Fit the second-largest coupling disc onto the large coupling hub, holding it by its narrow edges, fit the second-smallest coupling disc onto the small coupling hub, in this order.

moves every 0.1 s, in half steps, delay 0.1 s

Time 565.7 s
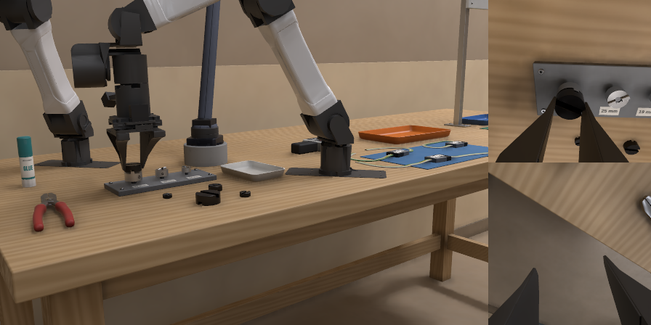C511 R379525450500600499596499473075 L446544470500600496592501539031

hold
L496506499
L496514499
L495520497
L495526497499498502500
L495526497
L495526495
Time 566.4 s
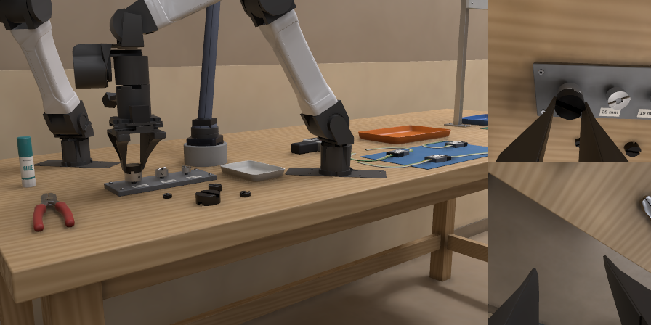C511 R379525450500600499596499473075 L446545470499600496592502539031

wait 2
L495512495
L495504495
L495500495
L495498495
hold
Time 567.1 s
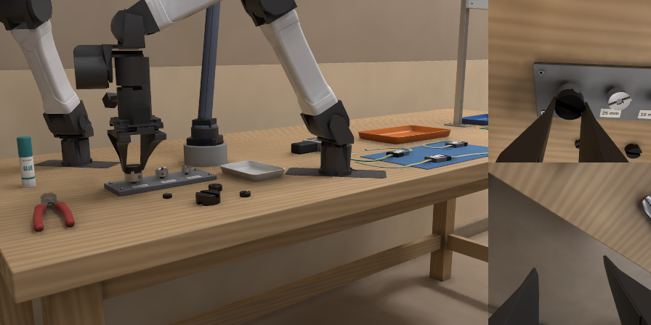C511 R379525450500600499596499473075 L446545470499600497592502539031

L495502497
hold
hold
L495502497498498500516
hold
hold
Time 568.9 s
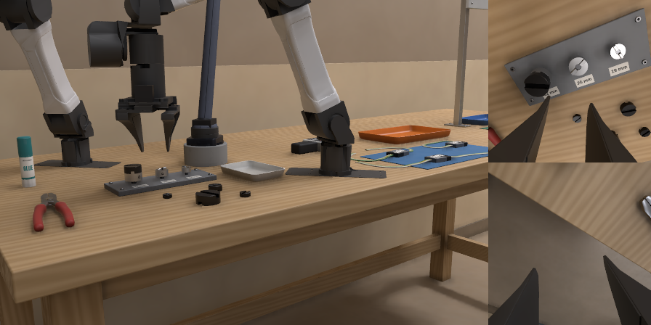C511 R379525450500600499596499473075 L461536470499600496599500487044

L593498475499616494496
L587498470499616496500
L582500466498618499500
L577500461498618499500
L574502457498618499496
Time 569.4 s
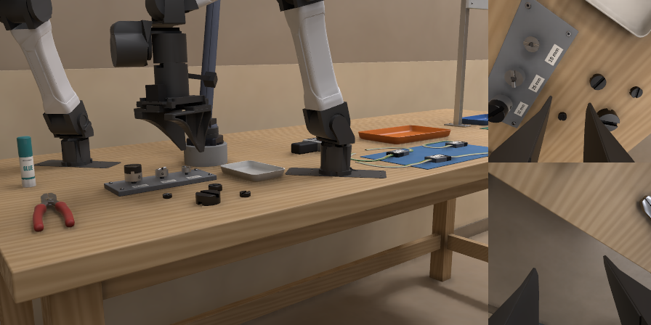C511 R379525450500600499596499473075 L478536466501600497573497432040

L569500452500618498500
L564500451500618498500
L560500448500618498500
L556500449500618498500
L551502448500618498500
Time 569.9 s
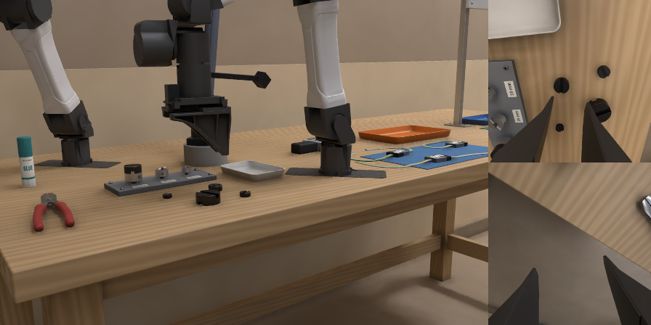C511 R379525450500600499596499473075 L491536459501600496519496402036

L543508450500616498497
L535530457500604498497
L522550464500588498500
L508558473498564500500
L495552479497544505500
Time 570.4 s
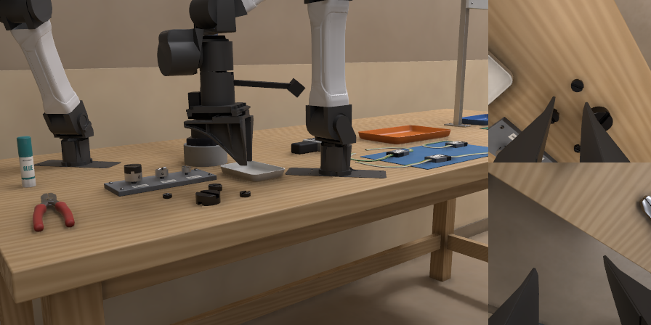C511 R379525450500600499596499473075 L500542453503600498465499406033

L486536483
L484520485
hold
hold
L492512494500506502500
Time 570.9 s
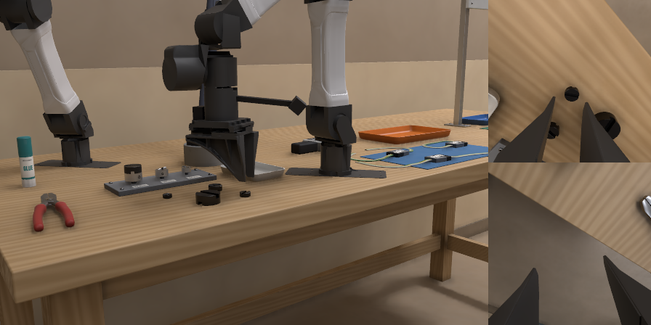C511 R379525450500600499596499473075 L499546452501600496456497410033

L492522494500508500500
L492530494500508500500
L490534494500508502497
L490530494499506502497
L490524494
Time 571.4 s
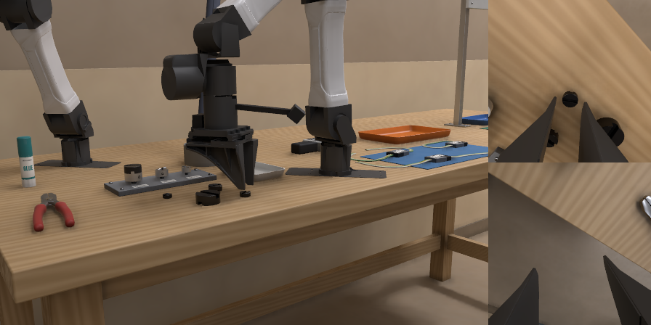C511 R379525450500600499596499473075 L498550451502600497453498412030

L490516494
hold
hold
L495504497499502502470
hold
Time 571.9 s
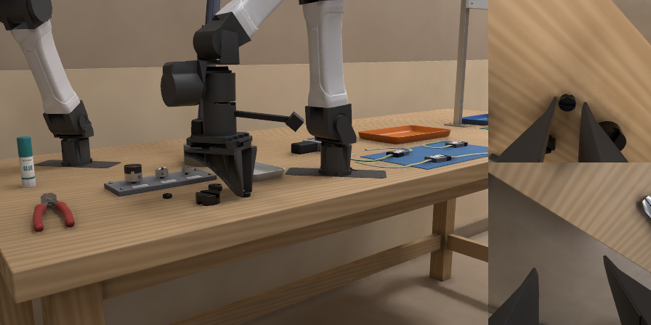C511 R379525450500600499596499473075 L497552451500600496452497412018

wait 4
L496486501
L493466506500502502500
L480438519500504502500
L471418540502506500500
L458420566503506497500
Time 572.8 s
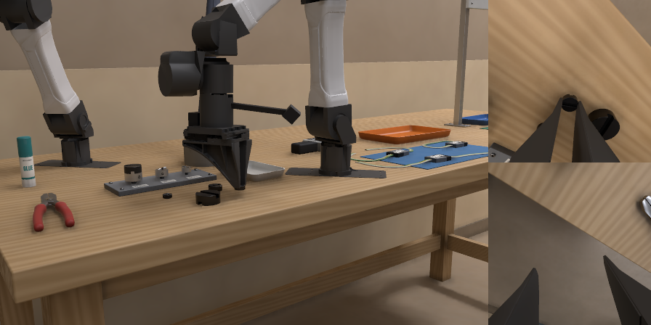C511 R379525450500600499596499473075 L493546452497600494450493414018

L453434588505506495500
L447458603504504493500
L441478611504504493500
L436494610503502495500
L433502605501502498500
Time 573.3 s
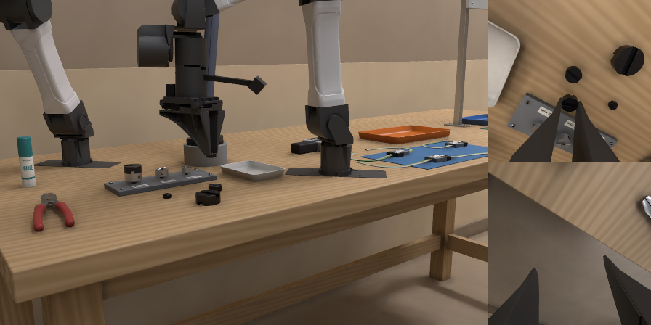C511 R379525450500600499596499473075 L481537467497600496442494419018

L436510592500500498500
L443518580500500500500
L456524558
L469526541
L479522522499496502500
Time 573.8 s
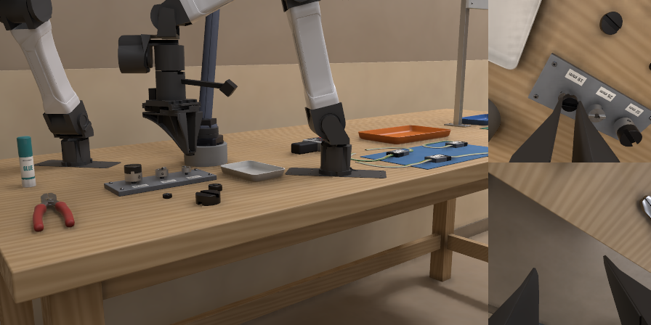C511 R379525450500600499596499473075 L470540484498600496439496421018

L484518512
hold
hold
hold
hold
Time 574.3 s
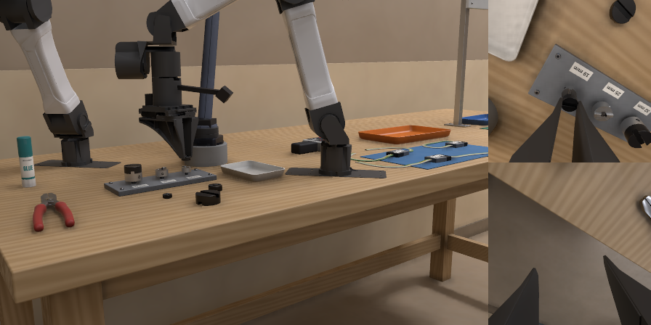C511 R379525450500600499596499473075 L468542485497600496439495421018

L498508499498500500500
L496510501500502500500
L496514501500504500500
L497514503498506500500
L497514503
L496512501
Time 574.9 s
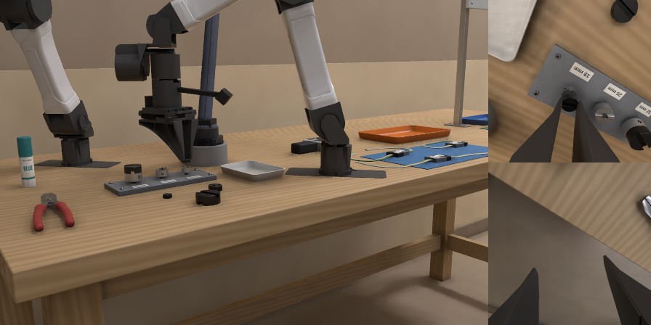C511 R379525450500600499596499473075 L468543486497600497439495421018

hold
hold
hold
hold
L499502496500502498500
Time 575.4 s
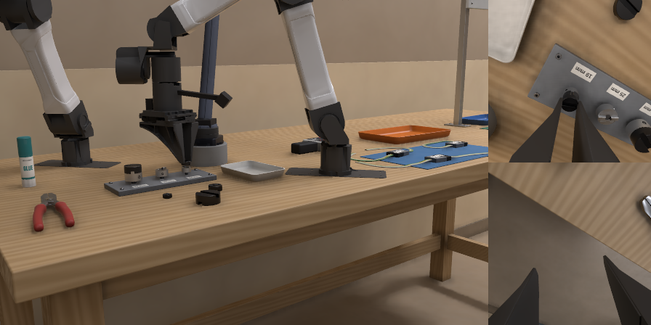C511 R379525450500600499596499473075 L468544486497600496438495422018

L501502494500500498500
L502502493
L503500495500500498500
L503500495
hold
hold
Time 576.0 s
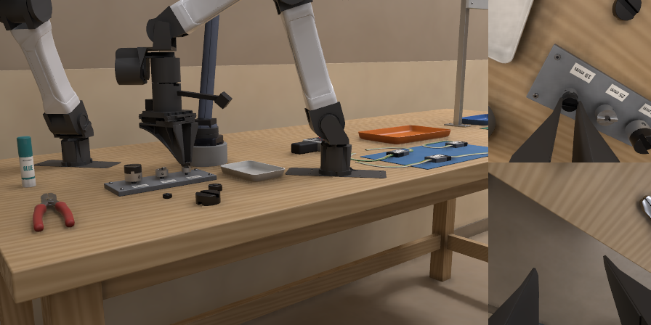C511 R379525450500600499596499473075 L468545485497600497438496421018

L503502497
L503504495
L503506495
L501508496
L500508498
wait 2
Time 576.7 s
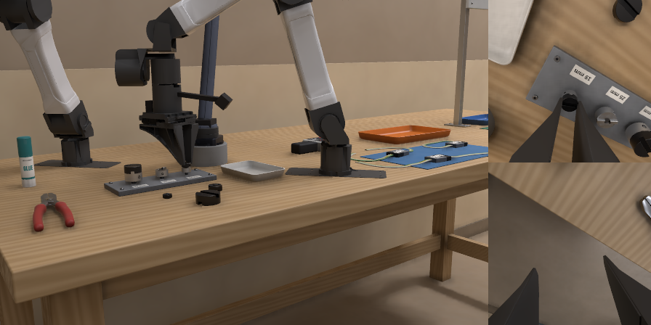C511 R379525450500600499596499473075 L468545485498600497438496421018

hold
L501506496
L501510496
L501512496
L501514496
L501514496498500499500
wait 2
L501508496
L501504496
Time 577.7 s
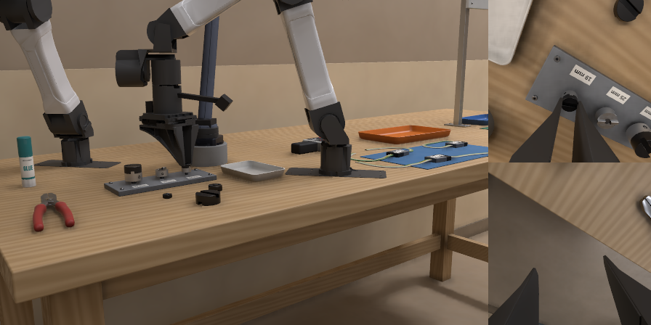C511 R379525450500600499596499473075 L468546485497600497438496421018

L501500496
hold
hold
L501502496
hold
hold
L501504496498500499516
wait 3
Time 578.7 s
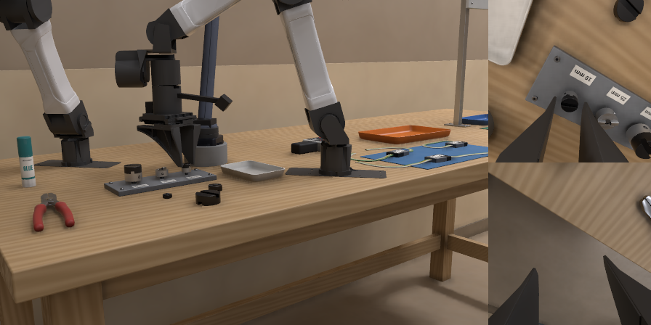C511 R379525450500600499596499473075 L468546485498600497438496421034

L501492496
L501476494
L507446486
L520412472
L542394453
L565398431
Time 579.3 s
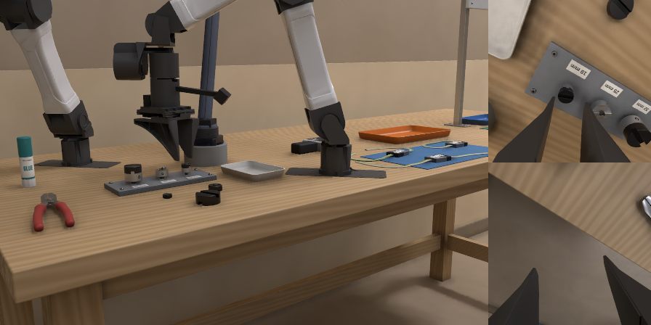C511 R379525450500600499596499473075 L467538483495600497440494421034

L587422411
L600452395
L600474395
L588490405
L563496429
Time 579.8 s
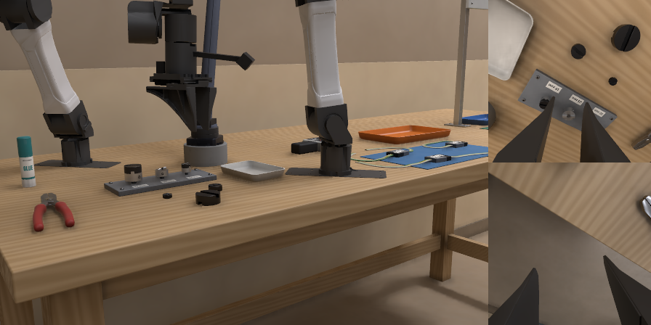C511 R379525450500600499596499473075 L482526466497600496443494418034

L535498457
L516500480
hold
hold
hold
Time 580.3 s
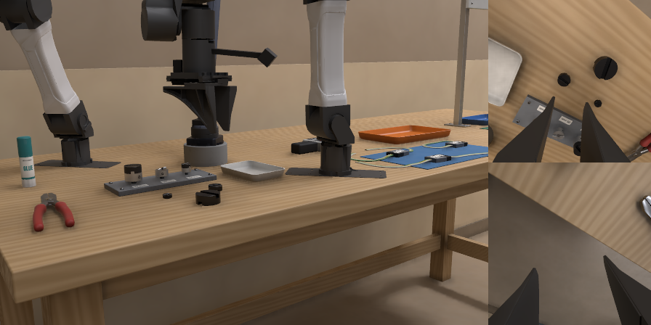C511 R379525450500600499596499473075 L487526458498600496440495420034

hold
hold
hold
hold
hold
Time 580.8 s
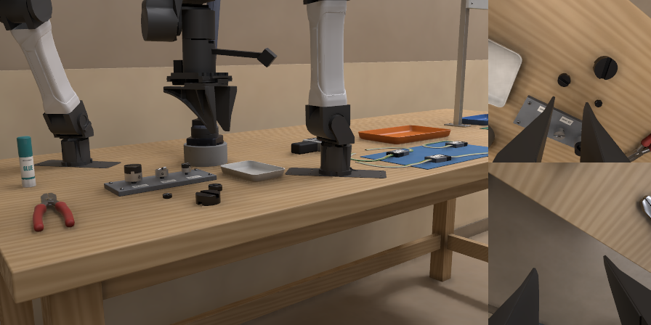C511 R379525450500600499596499473075 L487526458498600496439495421034

hold
hold
hold
hold
hold
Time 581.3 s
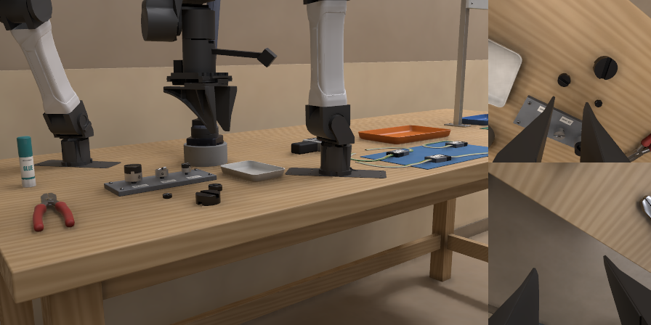C511 R379525450500600499596499473075 L487526458498600496439495421034

done
